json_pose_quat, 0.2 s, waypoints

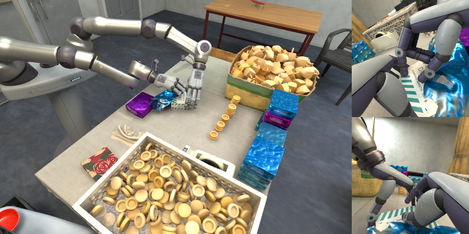R 589 464 71, 37 60 -71, 88 3 48, 4, tips 15 31 137, 24 67 138, 6 36 98, -11 31 88. L 602 489 29, -8 -15 -99, -75 67 -4, 106, tips 17 18 131, 29 -124 132, 6 -121 134, -18 -118 133. Camera 1157 -66 657, -54 46 -70, 62 78 4
{"right": {"position": [0.589, 0.464, 0.071], "rotation": [0.052, -0.584, -0.716, -0.379], "gripper": 0.004, "thumb": [0.015, 0.031, 0.137], "index": [0.024, 0.067, 0.138], "middle": [0.006, 0.036, 0.098], "ring": [-0.011, 0.031, 0.088]}, "left": {"position": [0.602, 0.489, 0.029], "rotation": [0.067, 0.406, -0.910, 0.054], "gripper": 0.106, "thumb": [0.017, 0.018, 0.131], "index": [0.029, -0.124, 0.132], "middle": [0.006, -0.121, 0.134], "ring": [-0.018, -0.118, 0.133]}}

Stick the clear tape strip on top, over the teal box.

{"right": {"position": [0.569, 0.459, 0.081], "rotation": [0.071, -0.597, -0.718, -0.350], "gripper": 0.002, "thumb": [0.016, 0.034, 0.136], "index": [0.024, 0.067, 0.139], "middle": [0.005, 0.036, 0.098]}, "left": {"rotation": [0.067, 0.406, -0.910, 0.053], "thumb": [0.016, 0.014, 0.132], "index": [0.034, -0.113, 0.135], "middle": [0.001, -0.117, 0.135]}}
